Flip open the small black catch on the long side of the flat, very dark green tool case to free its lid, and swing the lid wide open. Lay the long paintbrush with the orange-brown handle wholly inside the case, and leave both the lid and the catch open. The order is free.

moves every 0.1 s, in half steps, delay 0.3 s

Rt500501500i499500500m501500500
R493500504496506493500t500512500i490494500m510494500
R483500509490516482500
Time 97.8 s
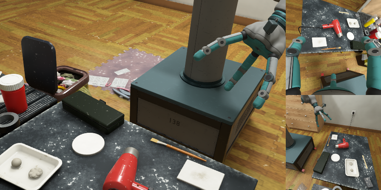C533 R560596420439572468453499588185t500394679i591553679m409553679e593441471

R471500513483528472500t500510499i491495499m509495499
R461500518480536464500t500507499i491495499m509495499
R456502519478542459500t500506500i490494500m510494500
R455502520480546458500t500506500i490494500m510494500
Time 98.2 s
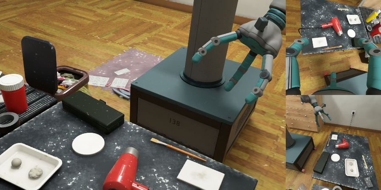C533 R557596422444577469465511593167t500407679i581547679m419547679e586438472

R455502523481548459500t500506500i489494500m511494500
R454502522482550461500t500507500i490494500m510494500
R454504522485550461500t500508500i490494500m510494500
R454502522488552463500t500509500i490494500m510494500
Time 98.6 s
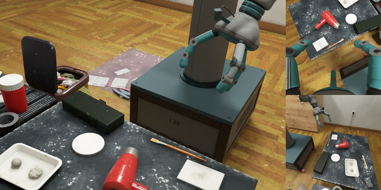C533 R547597426460588473505532595143t500415679i569540679m431540679e568432478

R454502522490554465500t500509500i490494500m510494500
R455504520491556466500t500509500i490494500m510494500
R454506522492556468500t500509500i490494500m510494500
R452504523494556469500t500509500i490494500m510494500
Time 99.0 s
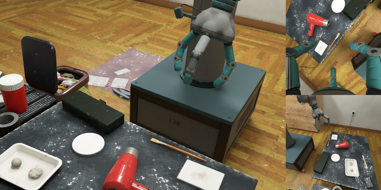C533 R538598431476594476551533579117t500425679i556532679m444532679e554431487

R452504523497558472500t500512500i490494500m510494500
R454506522498558473500t500512500i489494500m511494500
R454506522500560475500t500512500i489494500m511494500
R454506525501560476500t500512500i489494500m511494500
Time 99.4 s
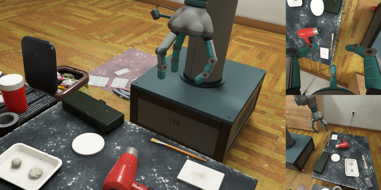C533 R528600437489597479586519547090t500437679i544525679m456525679e546434498

R454508525501560479500t500512500i489494500m511494500
R454508525503562480500t500512500i489494500m511494500
R452508523504562482500t500512500i494496500m509495500
R452508523503562483500t500512500i495497500m505497500
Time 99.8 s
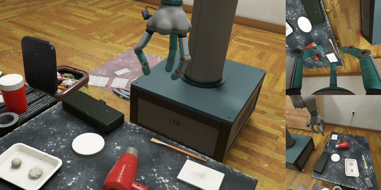C533 R518601442499598481600501502060t500453679i531518679m468518679e538435499

R454510525503562486500t500512500i497498500m503498500
R454508525504562487500t500503499i494497498m505497498
R452508523504564490500t500510495i483490491m516491491
R452510523504564493500t500504499i495497498m505497498
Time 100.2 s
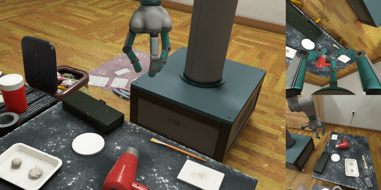C533 R507603447504598482588488455038t500469679i524514679m477514679e528435498

R454512525503564494500t500512496i489494494m511494494
R454512525501564496500t500515493i486492490m515491490
R452512523501564496500t500497502i505503503m495503503
R452514523500564494500t500491506i514508508m486508508
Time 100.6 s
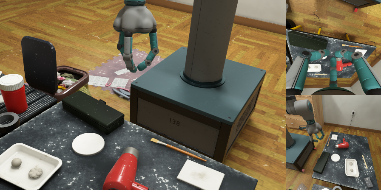C533 R496605453503598483554484418017t500477676i514508675m487508675e521436498

R452516523499564496500
R452518521499564496500t500497502m492505503
R451522519499566496500
R448528519499566499500e493536510
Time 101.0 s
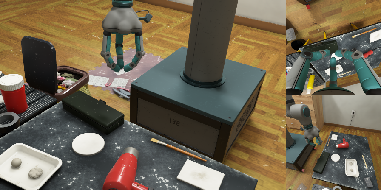C533 R486609458499598482507482402028t500475679i520511678m480511678e517439499

R448538514497562500500
R448550508497558500500
R458554503499544501500
R473546496500524503500
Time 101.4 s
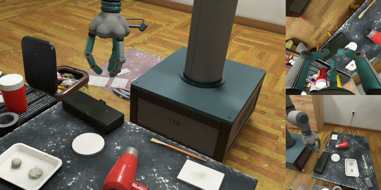C533 R474616462492598482458481411032t500474679i522513679m478513679e514447501

R487530493501508504500
hold
hold
hold
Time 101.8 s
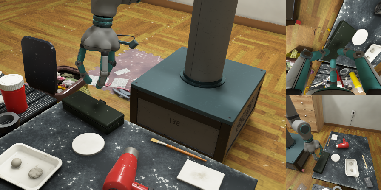C533 R467626462488598484439480423032t500474679i522513679m478513679e513458499

hold
R500500500
R501506499
R501526493
R501546487500502500500
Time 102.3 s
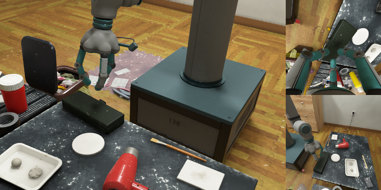C533 R467626462487598484440480423032t500474679i522513679m478513679e514458499

R501554487
R501548490
R501534496499500501500
R497518497
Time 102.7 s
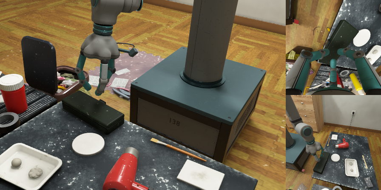C533 R467633460487598484439480423032t500474679i522513679m478513679e514467497

R500512500
R500510500
R503510503
R506510506t500498501
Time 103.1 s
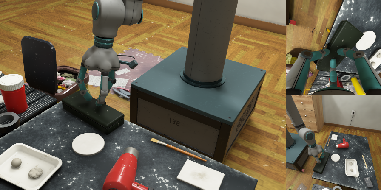C533 R467640459487598484439479423032t500474679i522513679m478513679e515473497

R506512508497500500500t500496502
R509512511496500501500
R512514514496500504500t500494503i500499500
R513514515494500506500t500492504
